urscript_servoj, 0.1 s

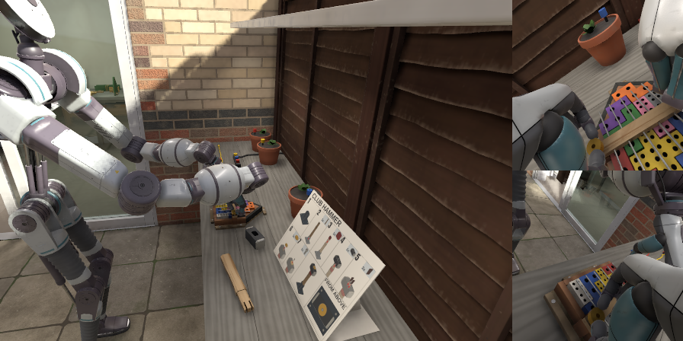R joints 60 20 -53 57 86 -87 -93, 717 -82 830, 0 0 -100, -46 89 0, 8, tips 24 37 132, 27 76 134, 9 54 89. L joints 36 22 -39 94 11 -73 38, 716 89 827, 0 1 -100, -100 2 0, 8, tips 25 -37 132, 26 -77 134, 9 -54 90. Torso joints 562. Base. Camera 570 -1225 1571, 19 89 -42, 98 -20 2
servoj([1.0447, 0.3486, -0.9260, 0.9989, 1.4997, -1.5217, -1.6207]) # right
rq_move(238) # right
set_thumb([0.024, 0.037, 0.132]) # right
set_index([0.027, 0.076, 0.134]) # right
set_middle([0.009, 0.054, 0.089]) # right
servoj([0.6345, 0.3798, -0.6856, 1.6363, 0.1992, -1.2727, 0.6678]) # left
rq_move(238) # left
set_thumb([0.025, -0.037, 0.132]) # left
set_index([0.026, -0.077, 0.134]) # left
set_middle([0.009, -0.054, 0.090]) # left
set_torso([0.562])
set_base([0.000, 0.000, 0.0000])

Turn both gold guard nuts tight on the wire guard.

servoj([0.9353, 0.4418, -0.8515, 1.2100, 1.4107, -1.2808, -1.1684]) # right
rq_move(245) # right
set_thumb([0.024, 0.039, 0.132]) # right
set_index([0.026, 0.076, 0.134]) # right
set_middle([0.009, 0.054, 0.086]) # right
servoj([0.7096, 0.4861, -0.7502, 1.5858, 0.5896, -1.0712, 0.2035]) # left
rq_move(255) # left
set_thumb([0.024, -0.041, 0.132]) # left
set_index([0.026, -0.073, 0.134]) # left
set_middle([0.009, -0.054, 0.086]) # left
set_base([0.000, 0.000, 0.0001])
